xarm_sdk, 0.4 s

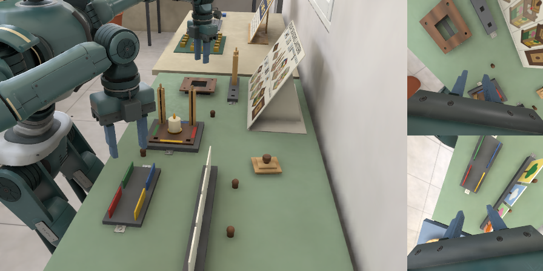R 346 -334 214, 0 0 -100, 76 65 0, 52. L 421 301 186, -1 0 -100, 70 -71 0, 34. Base. Camera 564 -963 621, -9 86 -51, 99 11 1
right.set_servo_cartesian([346.4, -333.7, 214.2, 179.7, 0.1, 130.4])
right.set_gripper_position(399)
left.set_servo_cartesian([421.2, 300.8, 185.6, -179.8, 0.4, 44.6])
left.set_gripper_position(266)
base.move(0.0, 0.0, 0.0)

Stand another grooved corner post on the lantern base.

right.set_servo_cartesian([346.3, -333.9, 214.1, 179.7, 0.1, 130.4])
left.set_servo_cartesian([474.3, 388.1, 179.4, -179.5, -0.1, 66.1])
